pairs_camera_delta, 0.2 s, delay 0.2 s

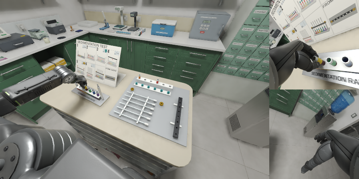R 475 150 247, 0 71 71, 85 -38 37, 81, tips 13 -10 103, 18 89 104, 3 90 105, -11 90 102, -24 88 86. L -347 -23 674, -1 69 72, 11 72 -69, 8, tips 12 -29 104, 20 -52 105, 5 -48 105, -9 -36 48, -18 -35 43. Base. Head 29 45. Camera 1397, 0 -71 -70

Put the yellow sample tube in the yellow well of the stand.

R: position x=+0 y=+0 z=+0 middle middle_x=+0 middle_y=+0 middle_z=+0 ring ring_x=+0 ring_y=+0 ring_z=+0 | L: position x=+0 y=+12 z=+11 grip=-8 thumb thumb_x=+1 thumb_y=-7 thumb_z=-2 index index_x=-1 index_y=+6 index_z=-2 middle middle_x=+0 middle_y=+1 middle_z=+0 ring ring_x=+0 ring_y=+0 ring_z=+0 little little_x=+0 little_y=+0 little_z=+0 | base forward=+0 left=+0 turn_left=+0.0 | head pan=-0.1 tilt=+0.0
